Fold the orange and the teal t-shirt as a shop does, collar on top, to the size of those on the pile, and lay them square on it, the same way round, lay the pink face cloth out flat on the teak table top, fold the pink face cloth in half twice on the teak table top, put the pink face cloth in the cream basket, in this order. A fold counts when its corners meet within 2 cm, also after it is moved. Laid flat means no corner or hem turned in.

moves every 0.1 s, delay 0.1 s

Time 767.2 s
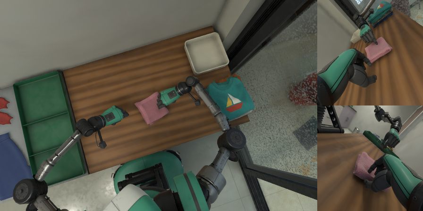C581 R508785296464591480420459457012t515527624i516564626m506544574r490541566l478539560e582735248 L457771278518598511416521449017t515476624i515430625m506457574r490460566l479461560e373729198

R498502499494500511500t500503501i500494500
R499502499495500509500t499503501i500494500
R499502499496500506500t500503500i501493499
Rt500505500i501492499
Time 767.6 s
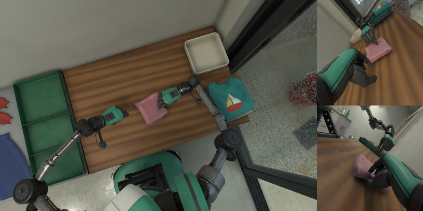C581 R507784295453584475426446460006t515531625i515560626m506544575r490541566l478539560e579738247 L457771278518598511416521449017t515476624i515430625m506457574r490460566l479461560e373729198

Rt500505500i501492499
R499501499500500500500t500505500
Rt500505499i501492498
Rt500511497i502486496m500500498r500500498l500500499
Rt501517494i503481493m500500497r500500497l501500497
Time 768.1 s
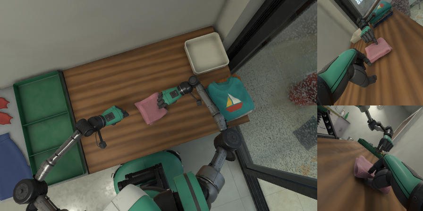C581 R507784295451583474427445460003t515533625i516557627m506544575r490541566l478539559e579739247 L457771278518598511416521449017t515476624i515430625m506457574r490460566l479461560e373729198

Rt502517494i504480492
Rm501500497r500500497l501501497
Rt501517495i502481493m501500497r500500497l501501497
Rm500500497
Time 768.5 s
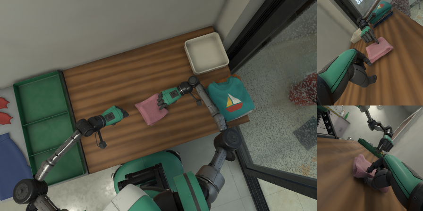C581 R507785295451583474427444460000t519534625i523555627m506544571r490541562l479540556e579739247 L457771278518598511416521449017t515476624i515430625m506457574r490460566l479461560e373729198

Rm500500497r500500497l500500498
Ri503481493m500500497l500500498
Rm500500497r500501497l500500498
R500499500m500500497l500501498
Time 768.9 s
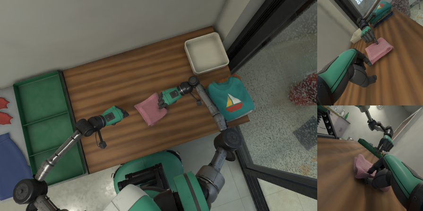C581 R507785295451583474427444460000t516534625i520555627m506544567r490540559l479540553e579739247 L457771278518598511416521449017t515476624i515430625m506457574r490460566l479461560e374729198

R500497500t500517494m500500497e503495501
R500494499r499501499
R500492500m500501498r499501499l500501499
R499490499501500499500
